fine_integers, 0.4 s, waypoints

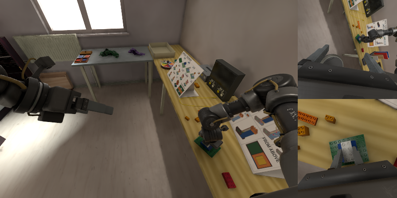R 403 -430 41, 19 -41 -89, -90 -43 0, 30. L 378 102 450, 30 -60 -74, -51 -76 41, 110. Base. Camera 128 -10 699, 73 -13 -67, -18 -98 0
40303,-42989,4140,23986,-15130,5713,3038,37834,10234,44963,24362,-5680,6229,11000,0,0,0

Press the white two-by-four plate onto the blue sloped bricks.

40302,-43096,3874,24007,-15116,5600,4538,38195,9891,44930,24397,-5680,6186,11000,4,0,-1
